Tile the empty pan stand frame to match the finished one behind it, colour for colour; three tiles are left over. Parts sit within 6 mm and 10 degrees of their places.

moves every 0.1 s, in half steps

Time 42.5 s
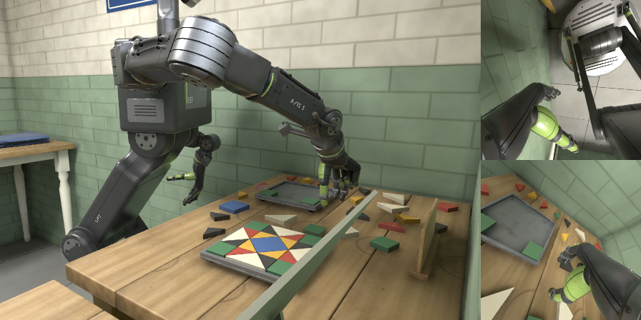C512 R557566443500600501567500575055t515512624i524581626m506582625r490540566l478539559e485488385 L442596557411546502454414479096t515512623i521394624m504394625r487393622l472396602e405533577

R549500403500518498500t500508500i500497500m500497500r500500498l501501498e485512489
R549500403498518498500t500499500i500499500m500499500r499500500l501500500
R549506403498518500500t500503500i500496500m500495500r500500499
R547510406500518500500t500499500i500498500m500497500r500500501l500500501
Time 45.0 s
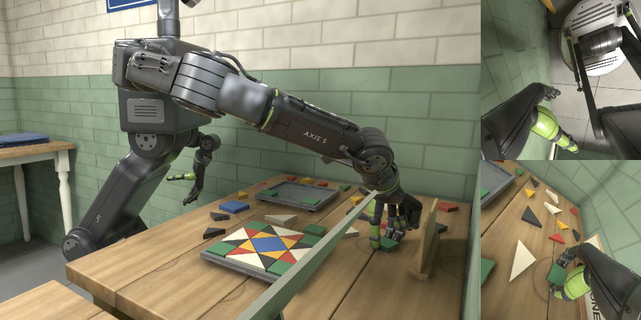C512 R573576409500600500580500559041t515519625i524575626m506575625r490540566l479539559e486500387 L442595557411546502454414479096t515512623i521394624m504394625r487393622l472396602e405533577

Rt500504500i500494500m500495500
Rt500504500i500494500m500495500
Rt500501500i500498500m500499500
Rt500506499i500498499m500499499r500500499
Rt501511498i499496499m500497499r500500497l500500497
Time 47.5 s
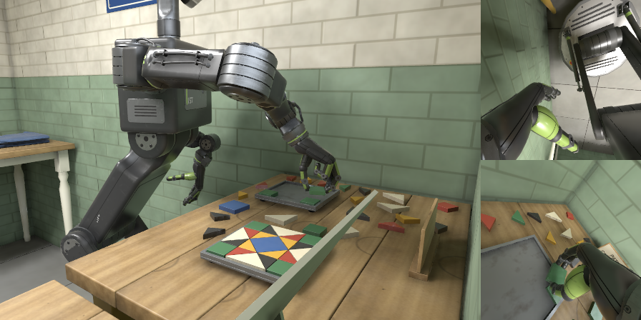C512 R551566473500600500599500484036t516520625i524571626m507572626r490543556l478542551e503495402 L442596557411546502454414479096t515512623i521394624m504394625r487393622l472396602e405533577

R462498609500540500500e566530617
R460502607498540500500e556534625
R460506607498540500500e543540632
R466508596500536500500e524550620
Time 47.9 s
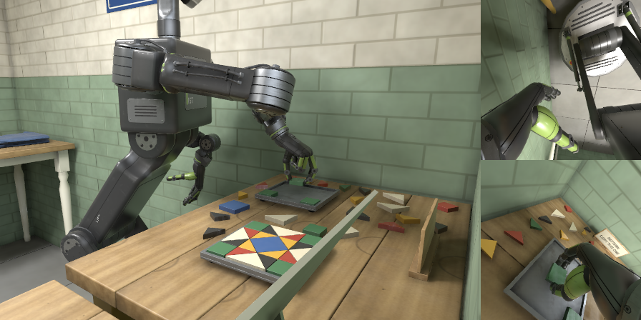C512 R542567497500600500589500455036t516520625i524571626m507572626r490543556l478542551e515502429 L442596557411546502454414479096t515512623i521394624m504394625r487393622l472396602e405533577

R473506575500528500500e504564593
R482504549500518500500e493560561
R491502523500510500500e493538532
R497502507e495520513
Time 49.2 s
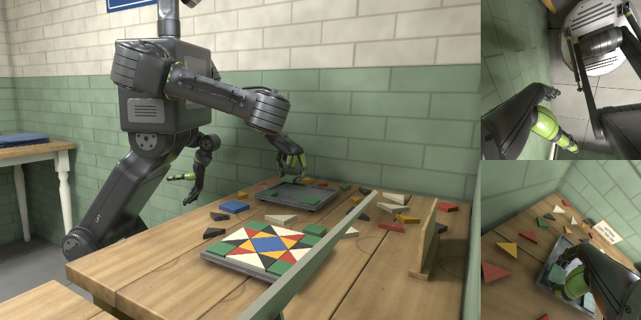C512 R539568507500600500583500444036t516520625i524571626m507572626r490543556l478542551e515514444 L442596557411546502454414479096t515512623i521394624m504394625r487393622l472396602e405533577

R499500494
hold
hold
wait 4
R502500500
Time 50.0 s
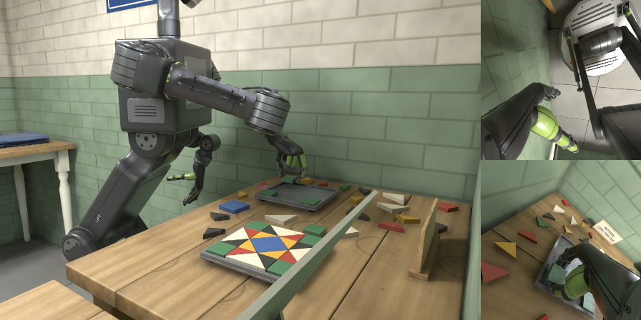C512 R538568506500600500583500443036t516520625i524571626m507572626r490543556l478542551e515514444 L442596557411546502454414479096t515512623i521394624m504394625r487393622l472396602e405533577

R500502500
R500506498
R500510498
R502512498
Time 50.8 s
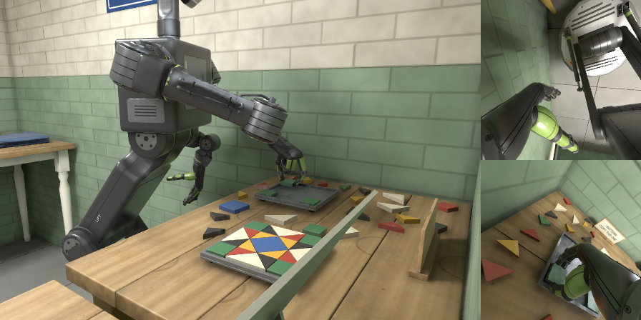C512 R538571507500600500582500443036t516520625i524571626m507572626r490543556l478542551e513519445 L442596557411546502454414479096t515512623i521394624m504394625r487393622l472396602e405533577

R497500505t501509499i499495499m500496499
R500500502t500503500i500498500m500498500
Rt500499500i500501500m500501500
Rt500497500i500503500m500503500
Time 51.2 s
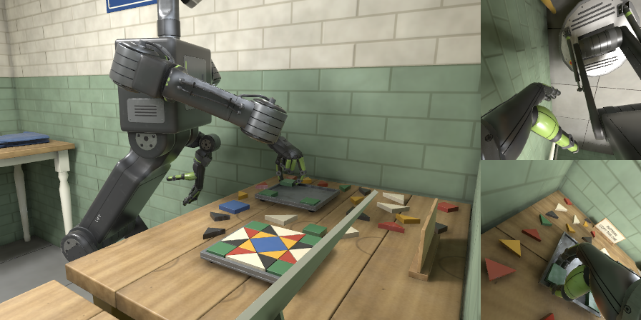C512 R538571508499600500583500444039t515519625i524572626m507573626r490543556l478542551e513519446 L442596557411546502454414479096t515512623i521394624m504394625r487393622l472396602e405533577

Rt500495500i500505500m500505500
Rt500495500i500506500m500505500r500498504l501498503
R500498498t500498500r500499503l500499503
Ri499501499r500498507l500499504
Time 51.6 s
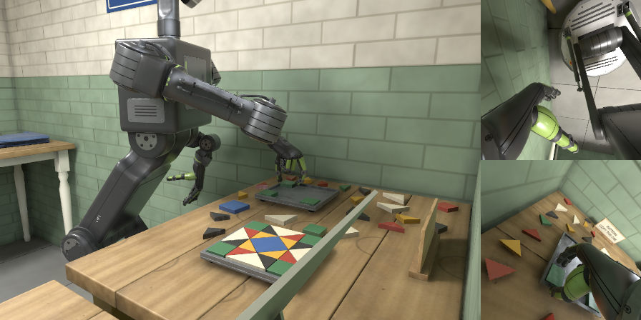C512 R538571508500600500583500444049t515514625i524578626m507578626r490542559l478541554e513519446 L442596557411546502454414479096t515512623i521394624m504394625r487393622l472396602e405533577

Rt500502499r500499504l500499502
Rt500501500r500500504l501498504
Rr500500502
Rr500500502l501499503
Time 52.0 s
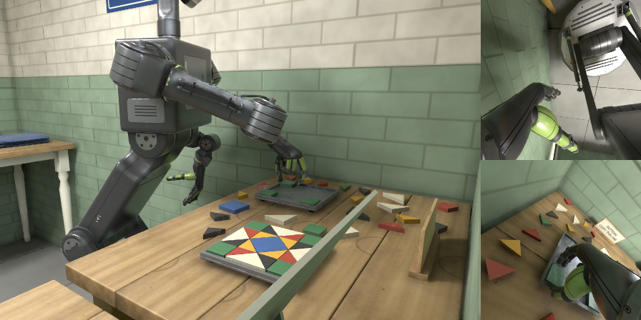C512 R538571508500600500583500444047t515516625i523577625m507578626r490541564l479539558e513519446 L442596557411546502454414479096t515512623i521394624m504394625r487393622l472396602e405533577

Rr500500502
Rr500500502
Rr500499501l500500501
R500498498r500499501
R500492498
R500484498500502500500t500502499m499498499
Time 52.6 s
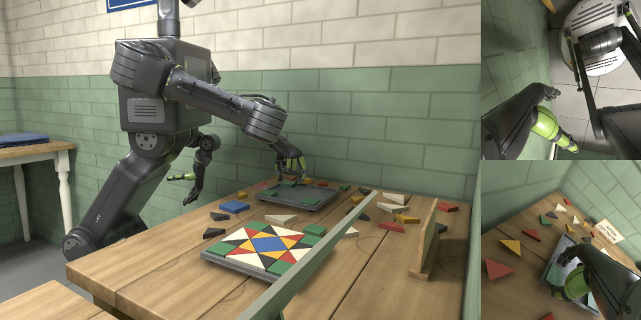C512 R538570508500600500582500443047t515516625i523577625m507578626r490540566l478539560e513519446 L442596557411546502454414479096t515512623i521394624m504394625r487393622l472396602e405533577

R501480494t500501499i500499500m499499499
R500480490502504500500t500501500
R496488480500508500500
R493496467500512500500e500498480
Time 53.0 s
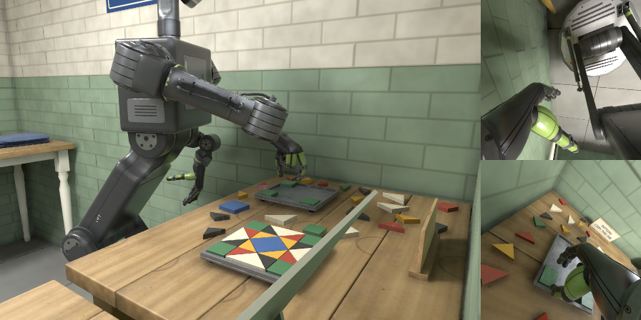C512 R537567505500600500580500440045t515517624i523577625m506577625r490540566l478539560e513518444 L442596557411546502454414479096t515512623i521394624m504394625r487393622l472396602e405533577

R487500433500526500500e504474454
R482500399500540500500e506452433
R478498382500546500500e499450422
R477498376500548502500e490456416
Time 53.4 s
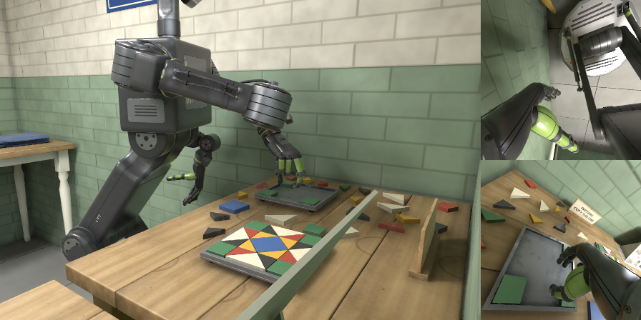C512 R533567483500600500558500419045t515517625i523577625m506577625r490540566l478539560e514511431 L442596557411546502454414479096t515512623i521394624m504394625r487393622l472396602e405533577

R477498376500550502500e481462414
R478500378500550500500e475456415
R475506376498550500500e475434422
R478508380498548502500e473424430
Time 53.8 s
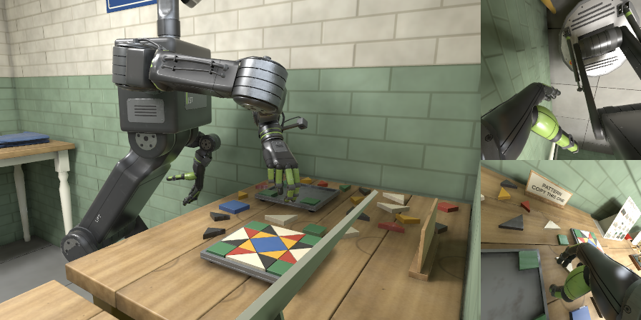C512 R528568456501600500524500403045t515517625i523577625m506577625r490540566l478539560e509499412 L442596557411546502454414479096t515512623i521394624m504394625r487393622l472396602e405533577

R483508401500540502500e471442443
R486506425500530502500e472472457
R490504455500520500500e480494472
R497502478500510500500e489502486
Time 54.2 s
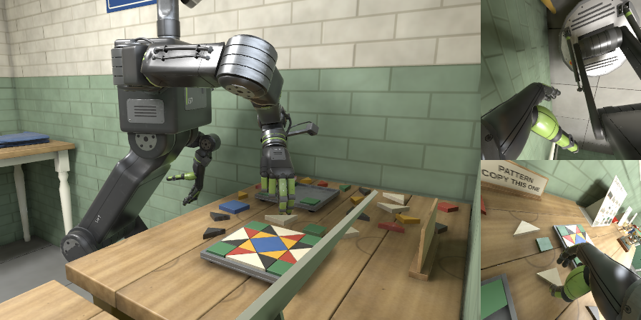C512 R525569442500600501504501400045t515517625i523577625m506577625r490540566l478539560e503492402 L442595557411546502454414479096t515512623i521394624m504394625r487393622l472396602e405533577

R500502492
hold
hold
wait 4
R500498502
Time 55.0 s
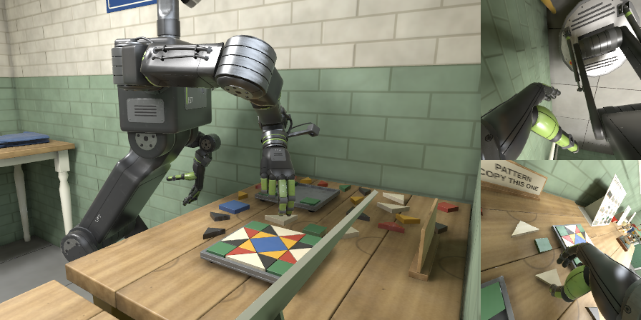C512 R525569441500600500504500400045t515517625i523577625m506577625r490540566l478539560e502492401 L442596557411546502454414479096t515512623i521394624m504394625r487393622l472396602e405533577

R501498504
hold
hold
hold
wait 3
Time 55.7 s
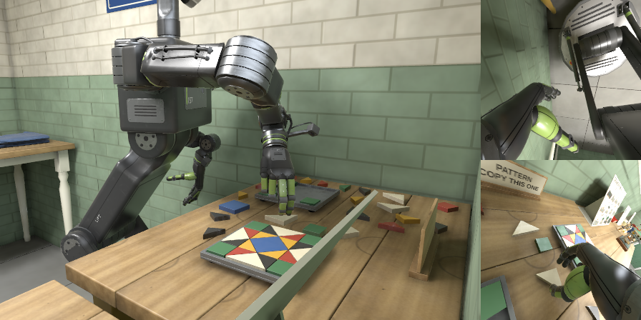C512 R525569442500600500504500400045t515517625i523577625m506577625r490540566l478539560e502492402 L442596557411546502454414479096t515512623i521394624m504394625r487393622l472396602e405533577

R502510498
R502522498
R502526498
R502522500
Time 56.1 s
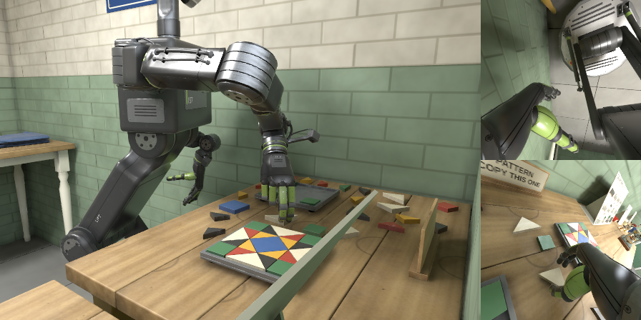C512 R526573441500600500504500400045t515517625i523577625m506577625r490540566l478539560e502495402 L442596557411546502454414479096t515512623i521394624m504394625r487393622l472396602e405533577

R500516500
R500508500t500505500i500496500m500496500
R500502500
R500500500t500505500i500496500m500496500
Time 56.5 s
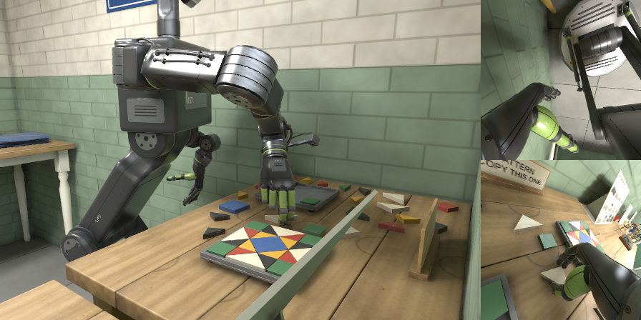C512 R526576441500600500504500400038t515521625i523573625m506574625r490540566l478539560e503496402 L442596557411546502454414479096t515512623i521394624m504394625r487393622l472396602e405533577

Rt500504500i500496500m500496500
Rt500504500i500496500m500496500
Rt499505499i500496500m500496500
Rt499499499i500496500m500501500
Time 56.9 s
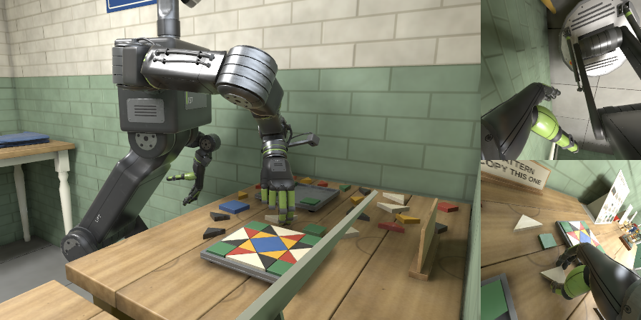C512 R526576441500600500504500400032t515523625i523569625m506571625r490540566l478539560e503496402 L442596557411546502454414479096t515512623i521394624m504394625r487393622l472396602e405533577

Rt500501500i500501500m501500500
Rt501506499i500499500m500498499r500500499l501501499
Rt501511498i500498499m500496499r500500497l501500497
Rt501509498
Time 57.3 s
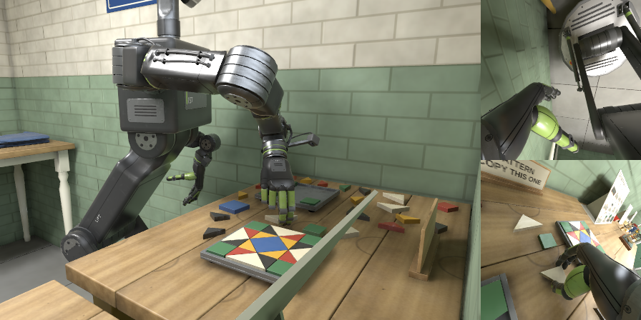C512 R526576441500600500504500400031t515525624i524569625m506571625r490540564l479539558e503496402 L442596557411546502454414479096t515512623i521394624m504394625r487393622l472396602e405533577

R500492500i499496499m500496499r500500497l501500497
R500482502m500495499r500500497l501501497
R501474504500498500500
R502468508498496500500r500500497l500500498
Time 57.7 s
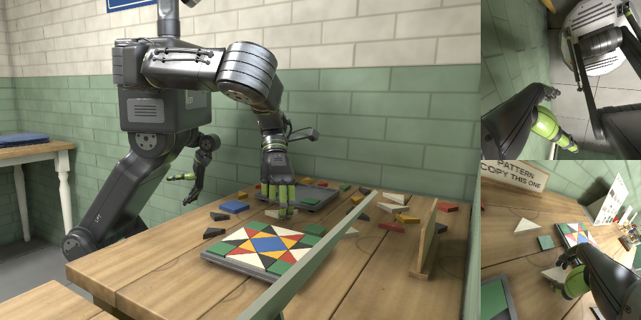C512 R526572442500600500505500400030t516525624i523569625m506571625r490540561l479540555e502495402 L442596557411546502454414479096t515512623i521394624m504394625r487393622l472396602e405533577

R502464518498492500500m500496499r500501497l500500498
R503466532500484500500
R504480567500466500500e532482544
R508492601500450500500r500501498l500501499
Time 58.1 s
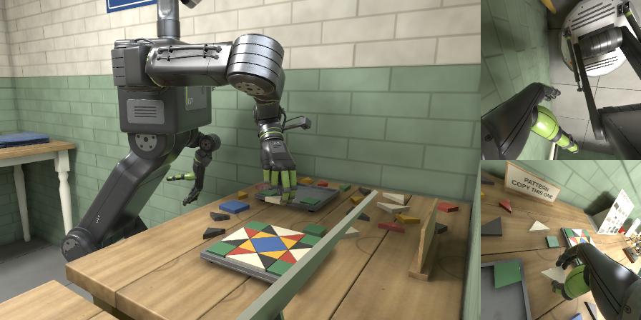C512 R526566453500600500524500403030t516525624i523569625m506571625r490541559l479540553e506491407 L442596557411547502454414479096t515512623i521394624m504394625r487393622l472396602e405533577

R508498619500442502500
R508498623500440502500
R508504623500440500500t500507499r499501499l500501499e535498595 Le500498500
R508508619500442500500t500508499m500495499e528496590 Le500496500
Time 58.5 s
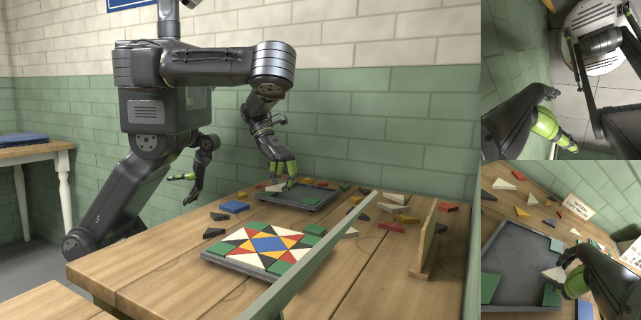C512 R528567481500600499565500424030t515525624i523569625m506571625r490542557l478541552e516491427 L442596557411546502454414479096t515512623i521394624m504394625r487393622l472396602e405534577

R505506599502450500500t500509498i500495499r500501499e515508570
R504506573502462500500t501511498m500494498r500501499e507526540
R503504542502476500500e501532514
R502502518502490500500i499495499e499524504
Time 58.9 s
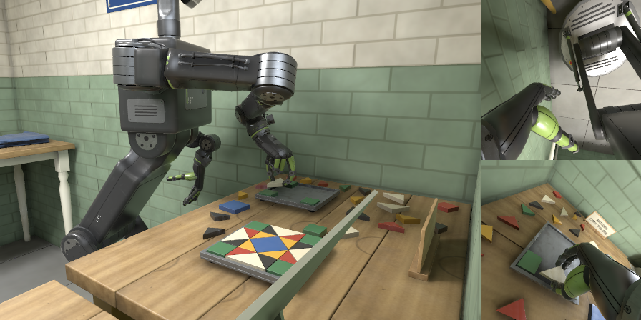C512 R529568495499600499582500443029t516525624i524569625m506570625r490543556l478541551e518495438 L442596557411546502454414479096t515512623i521394624m504394625r487393622l472396602e405533577

Re500508498
R500500500502498500500
hold
hold
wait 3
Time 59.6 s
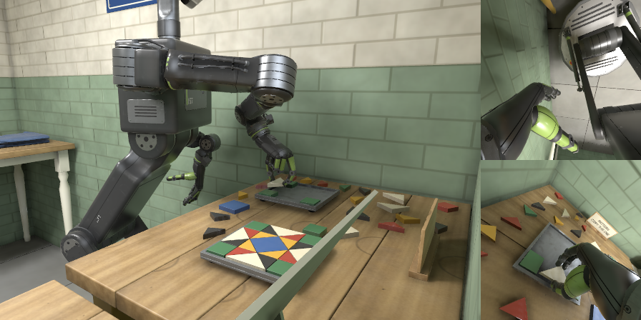C512 R529568496500600500582500443029t516525624i524569625m506570625r490543556l478541551e518496438 L442596557411546502454414479096t515512623i521394624m504394625r487393622l472396602e405533577

R499500496
hold
hold
R502498498
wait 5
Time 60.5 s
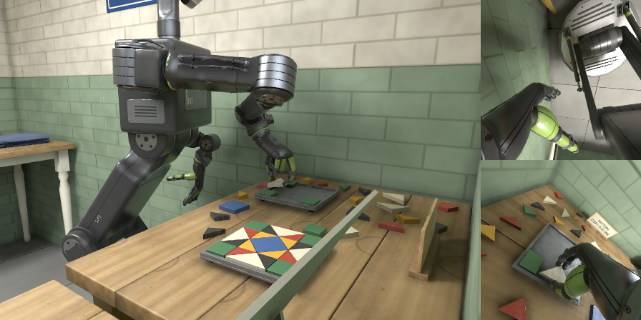C512 R529568495500600500582500443029t516525624i524569625m506570625r490543556l478541551e518496437 L442596557411546502454414479096t515512623i521394624m504394625r487393622l472396602e405533577

R498500500e498510502
R498502500e498518498
R500506498e497522495
R500510498e496526499
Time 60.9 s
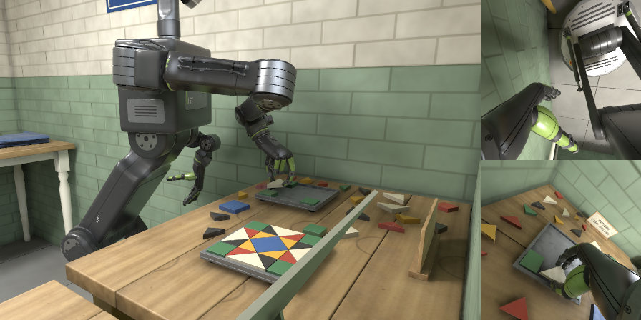C512 R529569495500600500582500443029t516525624i524569625m506570625r490543556l478541551e517499437 L442596557411546502454414479096t515512623i521394624m504394625r487393622l472396602e405533577

R500510498
R502508498
R500506500
Rt500508498i499496499m500496499
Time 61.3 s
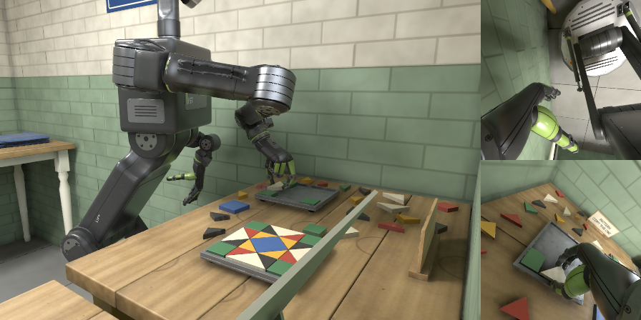C512 R529571496500600500582500443029t516525624i524569625m506570625r490543556l478541551e517502437 L442596557411546502454414479096t515512623i521394624m504394625r487393622l472396602e405533577

Rt500503500i500499500m500499500
Rt500499500i500501500m500501500
Rt500497500i500503500m500503500
Rt500495500i500505500m500505500
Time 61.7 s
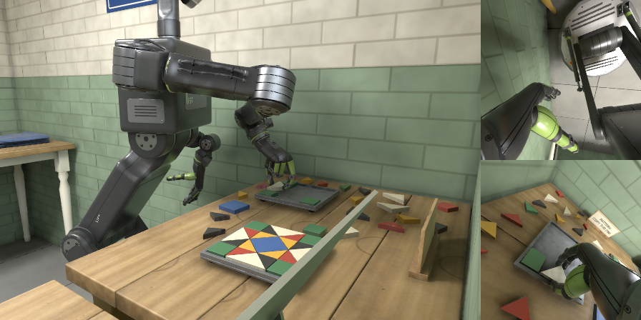C512 R528571496500600500582500443033t515523624i524570625m506572625r490543556l478541551e517502437 L442596557411546502454414479096t515512623i521394624m504394625r487393622l472396602e405533577

hold
Rt500496500m500502500r500500503l500499501
Rr500499504l501498505
Ri500501500r500497505l500499504
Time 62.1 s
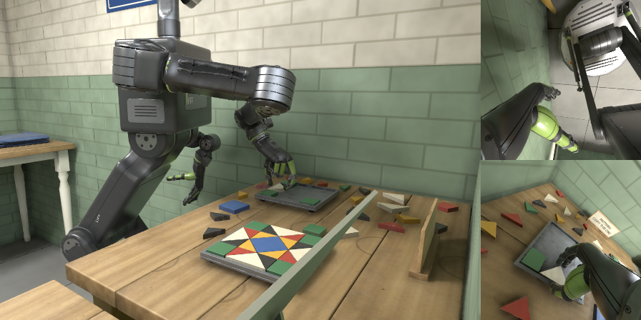C512 R528571496500600500582500443041t515519624i524574625m506576625r490542558l478540553e517502437 L442596557411546502454414479096t515512623i521394624m504394625r487393622l472396602e405533577

Rr500498505l500499503
Rm501500500r500500504l500500502
Rr500501503
Rr500500502l501500502
